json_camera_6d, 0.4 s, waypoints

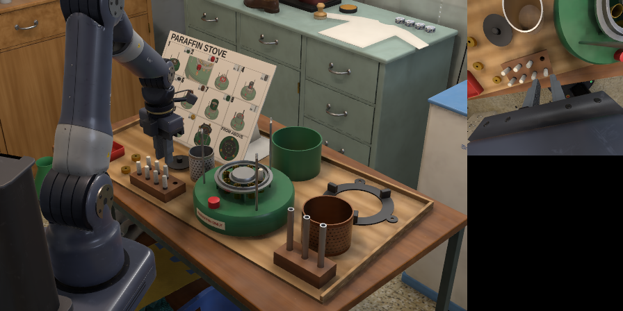R -172 1 1605, 3 86 51, 73 34 -60, 22. Base. Camera 946, -2 -86 -51
{"arm": {"position": [-0.172, 0.001, 1.605], "rotation": [0.685, -0.388, 0.616, 0.728, 0.335, -0.598], "gripper": 0.022}, "base": [0.000, 0.000, 0.000]}

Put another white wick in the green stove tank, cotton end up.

{"arm": {"position": [-0.176, 0.024, 1.611], "rotation": [0.685, -0.386, 0.618, 0.728, 0.338, -0.596], "gripper": 0.022}, "base": [0.000, 0.000, 0.000]}
